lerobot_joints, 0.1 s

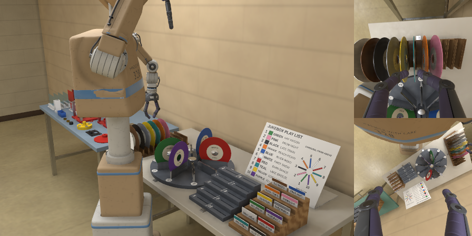R joints 159 -19 -123 50 61 106 -153, 236 57 790, 14 0 -99, 0 100 0, 126, tips 0 -74 146, 0 74 147. L joints 72 98 -123 94 -41 0 -59, 110 603 219, -4 -3 -100, 82 58 -5, 17, tips 0 17 146, 0 -17 146. Torso joints 737. Base. Camera 237 -1470 880, 1 95 -31, 100 -2 -1
{"right_j1.pos": 159.4, "right_j2.pos": -18.7, "right_j3.pos": -123.2, "right_j4.pos": 50.3, "right_j5.pos": 60.5, "right_j6.pos": 106.4, "right_j7.pos": -152.9, "right_grip.pos": 100, "right_thumb_x.pos": 0.0, "right_thumb_y.pos": -74.4, "right_thumb_z.pos": 146.1, "right_index_x.pos": 0.0, "right_index_y.pos": 73.6, "right_index_z.pos": 146.7, "left_j1.pos": 71.6, "left_j2.pos": 97.8, "left_j3.pos": -122.7, "left_j4.pos": 94.5, "left_j5.pos": -41.5, "left_j6.pos": 0.3, "left_j7.pos": -59.4, "left_grip.pos": 13, "left_thumb_x.pos": 0.0, "left_thumb_y.pos": 17.0, "left_thumb_z.pos": 145.7, "left_index_x.pos": 0.0, "left_index_y.pos": -16.6, "left_index_z.pos": 146.4, "t1.pos": 736.6, "forward.pos": 0.0, "left.pos": 0.0, "turn_left.pos": 0.0}

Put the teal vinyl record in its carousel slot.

{"right_j1.pos": 159.4, "right_j2.pos": -18.8, "right_j3.pos": -123.1, "right_j4.pos": 50.3, "right_j5.pos": 60.4, "right_j6.pos": 106.4, "right_j7.pos": -152.9, "right_grip.pos": 100, "right_thumb_x.pos": 0.0, "right_thumb_y.pos": -74.4, "right_thumb_z.pos": 146.1, "right_index_x.pos": 0.0, "right_index_y.pos": 73.6, "right_index_z.pos": 146.8, "left_j1.pos": 70.2, "left_j2.pos": 95.4, "left_j3.pos": -125.3, "left_j4.pos": 92.7, "left_j5.pos": -37.3, "left_j6.pos": 0.9, "left_j7.pos": -58.3, "left_grip.pos": 13, "left_thumb_x.pos": 0.0, "left_thumb_y.pos": 16.9, "left_thumb_z.pos": 145.7, "left_index_x.pos": 0.0, "left_index_y.pos": -16.8, "left_index_z.pos": 146.7, "t1.pos": 736.6, "forward.pos": 0.1, "left.pos": -0.1, "turn_left.pos": 0.0}
